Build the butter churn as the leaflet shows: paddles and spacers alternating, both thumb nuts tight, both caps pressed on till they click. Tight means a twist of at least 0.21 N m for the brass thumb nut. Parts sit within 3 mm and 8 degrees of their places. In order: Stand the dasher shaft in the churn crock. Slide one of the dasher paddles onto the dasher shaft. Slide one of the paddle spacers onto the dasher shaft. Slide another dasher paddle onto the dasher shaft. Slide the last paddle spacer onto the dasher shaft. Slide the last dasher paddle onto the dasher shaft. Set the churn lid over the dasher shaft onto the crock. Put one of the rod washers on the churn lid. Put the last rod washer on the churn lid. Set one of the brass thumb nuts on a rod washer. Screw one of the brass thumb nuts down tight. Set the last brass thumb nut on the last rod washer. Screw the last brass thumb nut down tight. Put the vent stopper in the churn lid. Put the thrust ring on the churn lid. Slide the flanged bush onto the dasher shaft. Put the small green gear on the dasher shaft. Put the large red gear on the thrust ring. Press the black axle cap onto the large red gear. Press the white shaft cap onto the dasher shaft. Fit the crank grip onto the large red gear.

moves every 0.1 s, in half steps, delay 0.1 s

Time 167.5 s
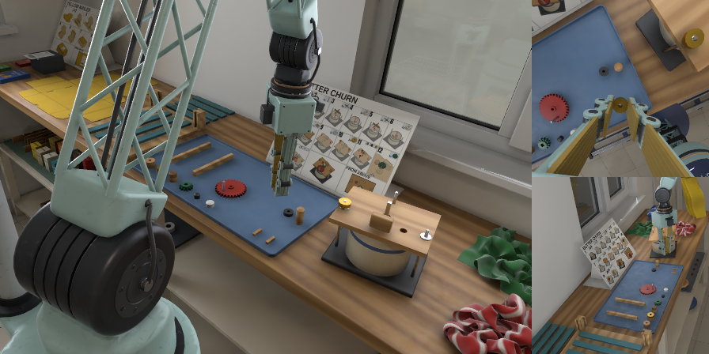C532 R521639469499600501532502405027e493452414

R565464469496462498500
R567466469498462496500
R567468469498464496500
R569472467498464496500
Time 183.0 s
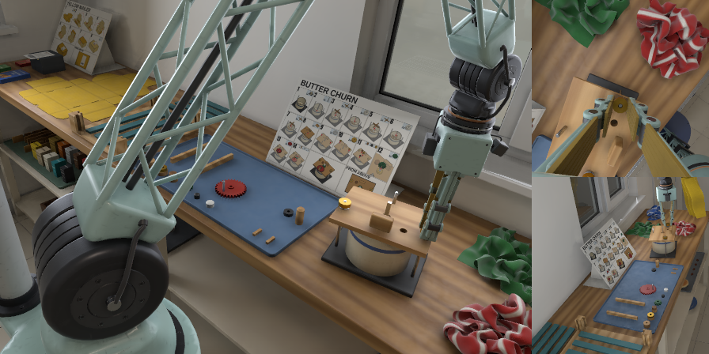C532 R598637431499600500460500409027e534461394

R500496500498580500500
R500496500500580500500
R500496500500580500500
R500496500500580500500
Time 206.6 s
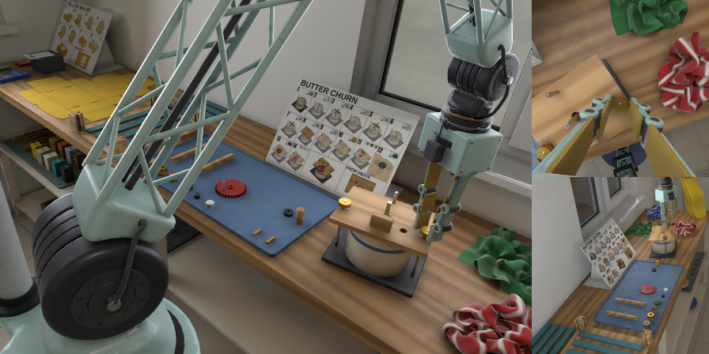C532 R598637431500600499547499412035e534460394

R500500500500422502500
R502500500502422500500
R500500500502420500500
R498498500500420500500
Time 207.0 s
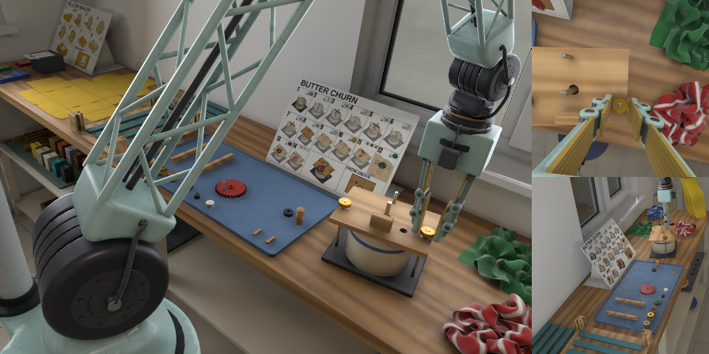C532 R598637431500600500589500454035e534460394

R500500500500422500500
R500500500500422500500
R500500500500420500500
R500500500500420500500
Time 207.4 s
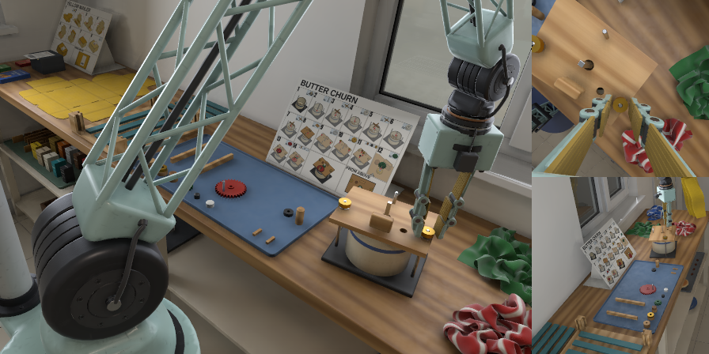C532 R598637431500600500599500513035e534460394

R500500500500422502500
R500500500500422502500
R500502500500420500500
R500500500502420500500
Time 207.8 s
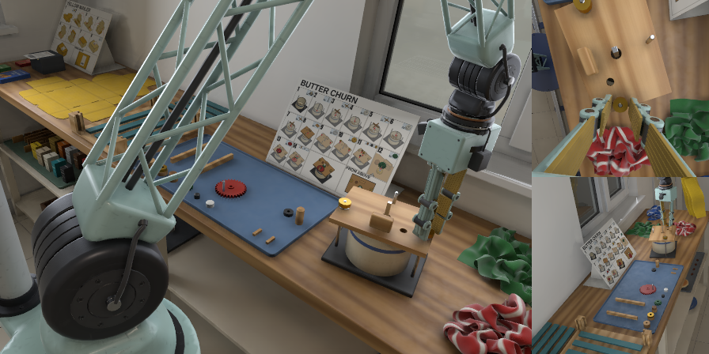C532 R598637431499600499579501561035e534461394

R500500500502422500500
R500500500500422500500
R500500500500420500500
R500500500500430500500
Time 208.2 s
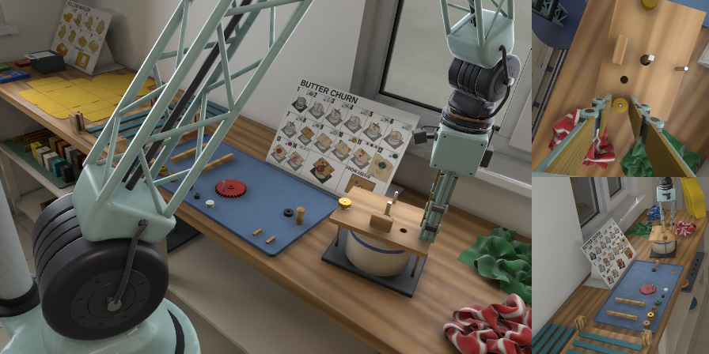C532 R598637431500600499524501597035e534460394

R500500500500460500500
R500500500
hold
R500500500500502500487
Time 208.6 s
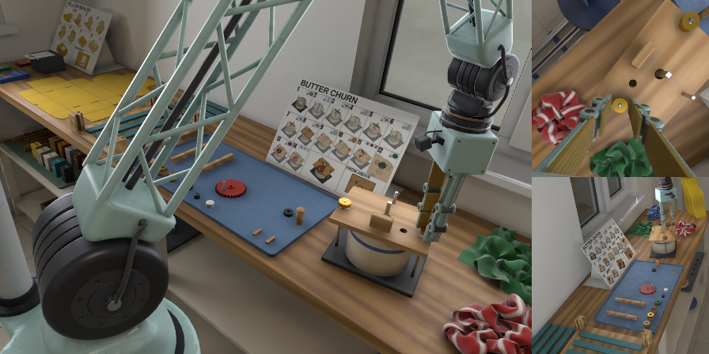C532 R598637431500600499498501600035e534460394

R500500500
hold
hold
hold
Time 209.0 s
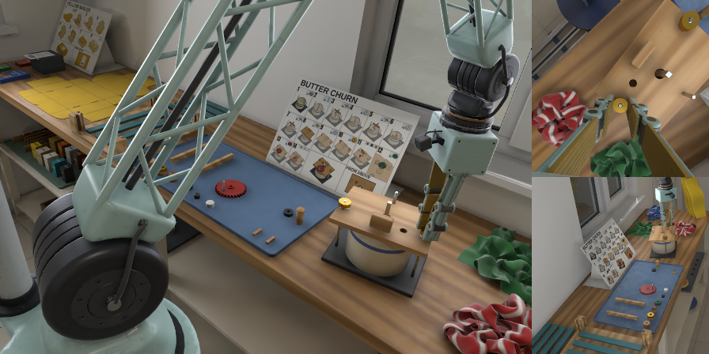C532 R598637431500600499499501600027e534460394

R500500500500500500492
hold
hold
R500500500500534500500
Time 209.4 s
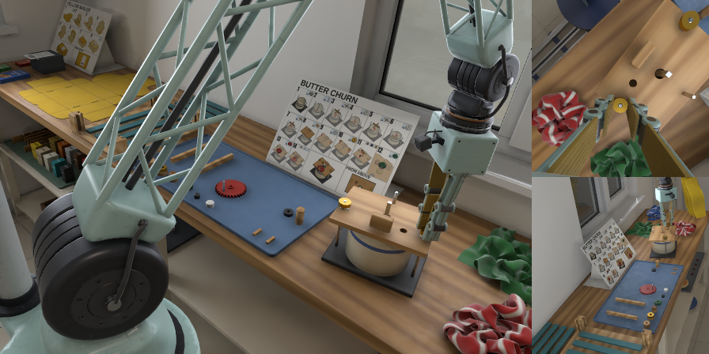C532 R598637431500600499499501600027e534460394

R500500500500568500500
R500500500500580500500
R500500500500580500500
R500500500500582500500
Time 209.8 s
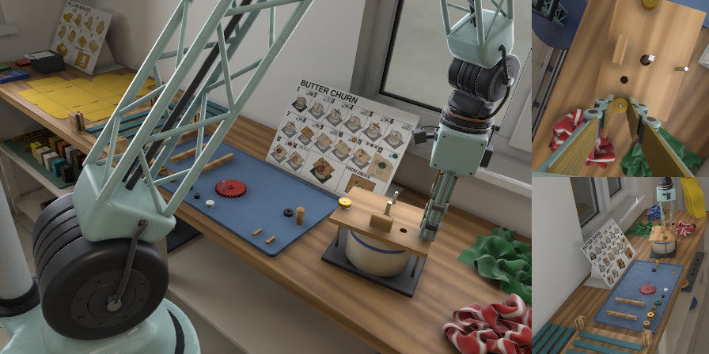C532 R598637431499600500551501586027e534461394

R500500500500582500500
R500500500498580500500
R500500500498580500500
R500500500498580500500
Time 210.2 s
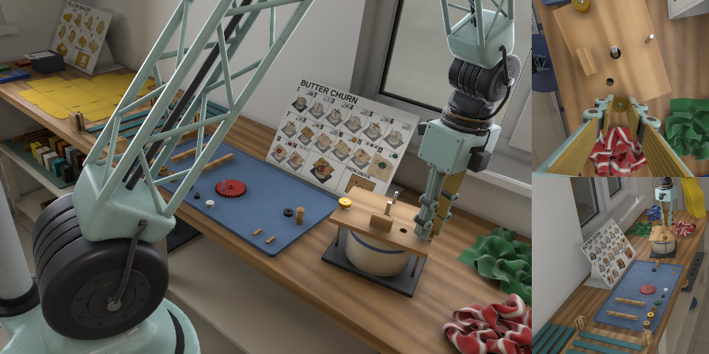C532 R598637431499600499592501540027e534461394

R500500500500580500500
R500500500500580500500
R500500500500582500500
R500500500500582500500
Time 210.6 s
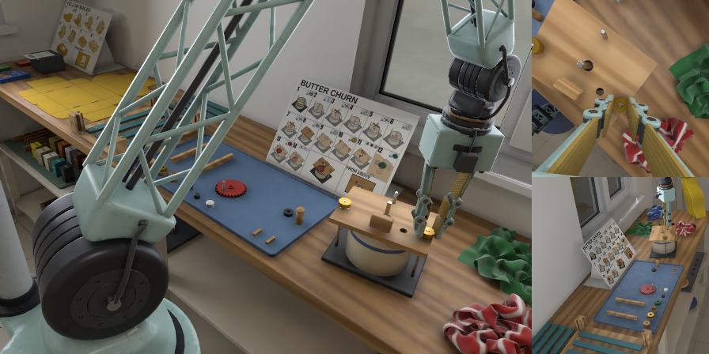C532 R598637431499600500598501480027e534461394

R500500500498580500500
R500500500498580500500
R500500500498580500500
R500500500500580498500
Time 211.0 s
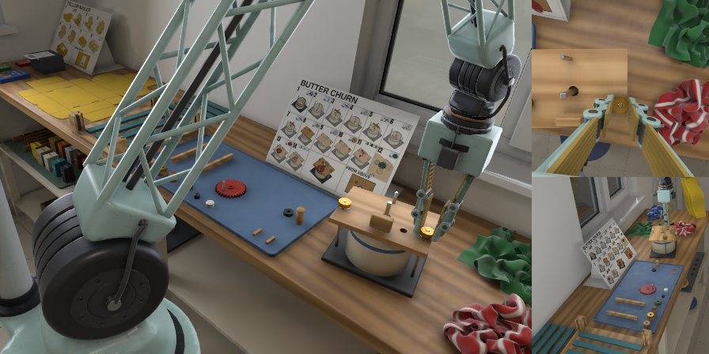C532 R598637431499600499569500427027e534461394

R500500500500580498500
R500498500500580498500
R500498500498582500500
R500498500498582500500
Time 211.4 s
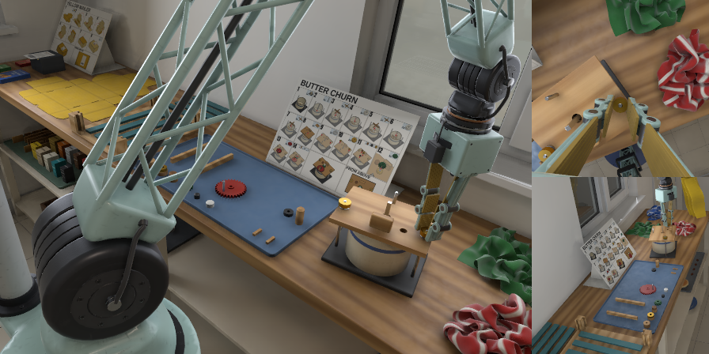C532 R598637431499600500514500401027e534461394

R500498500498580500500
R500498500500580498500
R500498500498580498500
R500498500498580500500
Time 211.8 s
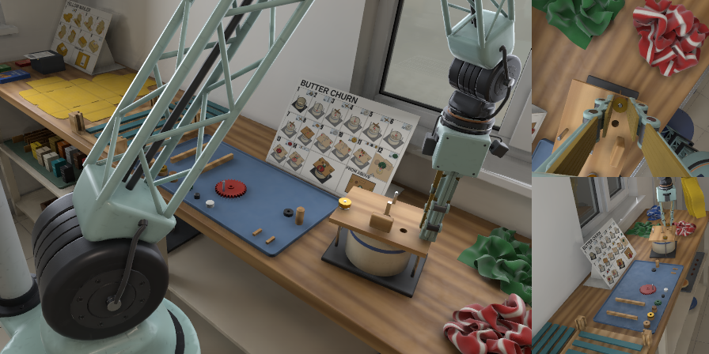C532 R598637431500600499455499411027e534461394

R500498500500580500500
R500498500500582500500
R500498500500582500500
R500498500500580500500
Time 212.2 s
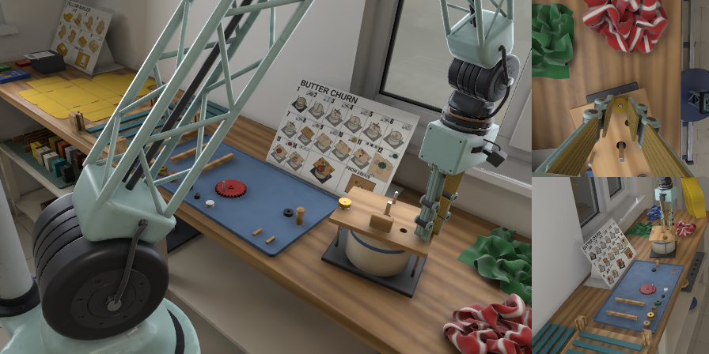C532 R598637431499600499412499453027e534461394

R500498500500580500500
R500498500500580500500
R500498500500566500500
R500498500500546500500
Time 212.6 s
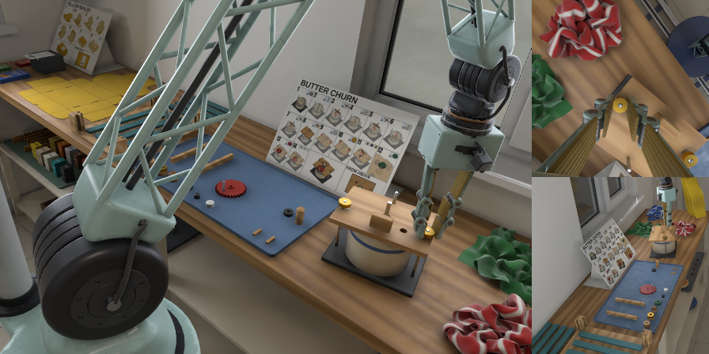C532 R598637431499600500400499508027e534461394

R500498500500536500500
R500498500500536500500
R500498500498536500500
R500498500498536500500
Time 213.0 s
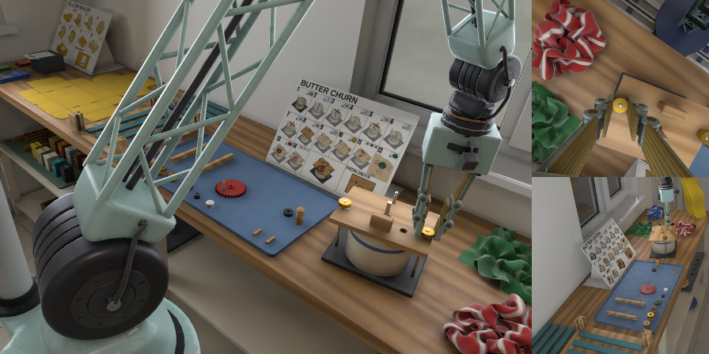C532 R598637431499600500406499534027e534461394

R500498500500536498500
R500498500502538498500
R500498500500538500500
R500498500498536502500
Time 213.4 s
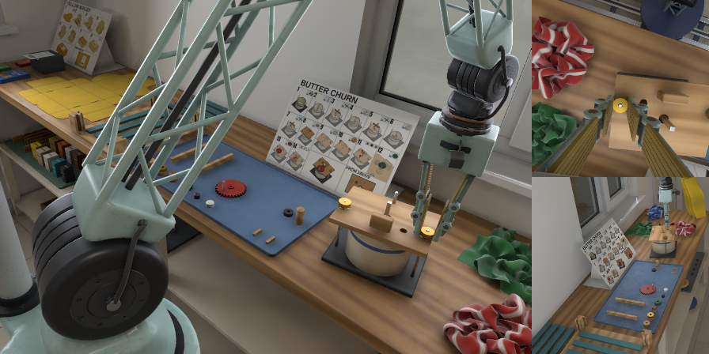C532 R598637431500600500418500557027e534461394

R500498502500526500500
hold
hold
R500498500498502502512
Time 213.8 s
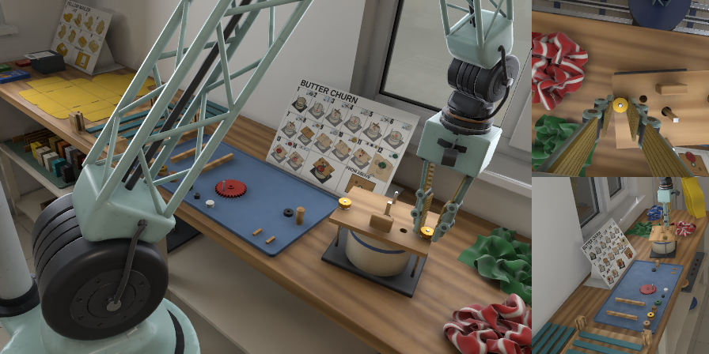C532 R598637431500600500424500565028e534460394

hold
R500498500500502500500
hold
hold
